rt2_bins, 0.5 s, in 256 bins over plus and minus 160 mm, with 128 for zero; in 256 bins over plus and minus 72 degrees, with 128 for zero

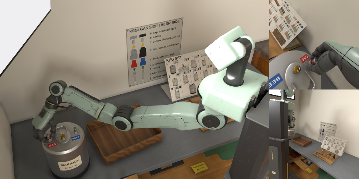R 733 381 1026, 0 0 -100, 11 99 0, 19, tips 19 36 148, 31 74 150, 8 75 150, -13 48 79. Base. Camera -234 819 2115, 51 -58 -64, -76 -64 -3

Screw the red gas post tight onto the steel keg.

0 128 128 128 128 128 68 249 129 132 126 128 124 127 128 126 127 128 128 125 128 128 128
